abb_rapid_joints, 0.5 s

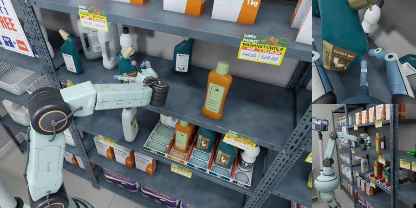R joints 35 9 97 -98 -74 163, 553 -91 487, 72 64 -26, 67 -74 0, 88, tips 0 -115 125, 18 10 147, -18 10 147. Torso joints 313. Base. Camera -174 -494 1071, 66 30 -69, 41 -91 0
MoveAbsJ [35.2,9.0,97.4,-97.6,-73.7,162.7], vmax, fine, tool0;
g_MoveTo 88.3;
Set_thumb [0.0,-114.6,125.2];
Set_index [18.1,10.5,146.7];
Set_middle [-18.2,10.2,146.8];
Set_torso [313.2];
Set_base [0.0,0.0,0.0];

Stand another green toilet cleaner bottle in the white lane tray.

MoveAbsJ [33.6,9.3,97.1,-97.1,-72.1,163.0], vmax, fine, tool0;
g_MoveTo 87.9;
Set_thumb [0.0,-114.7,125.1];
Set_index [18.4,10.6,147.2];
Set_middle [-18.2,10.1,146.8];
